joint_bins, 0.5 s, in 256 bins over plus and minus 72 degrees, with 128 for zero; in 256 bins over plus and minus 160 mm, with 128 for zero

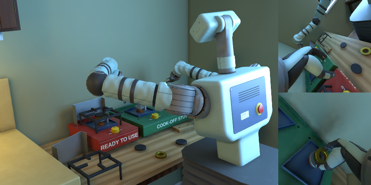R joints 65 43 -26 57 68 -77 35, 709 -332 149, 2 0 -100, 100 0 2, 48, tips 13 13 104, 20 75 107, 5 73 105. L joints 96 60 -77 87 153 -78 -36, 515 111 253, -1 -3 -100, 13 99 -3, 50, tips 13 -8 104, 20 -71 105, 6 -71 106. Torso joints 227. Base. Camera -661 1021 724, 74 -61 -28, -64 -76 -4

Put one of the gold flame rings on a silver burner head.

127 127 128 127 128 131 127 105 128 128 128 128 128 128 128 128 128 128 128 128 128 128 128 128 158 128 128 128 128 128 128 128 128 128 128 128 128 128
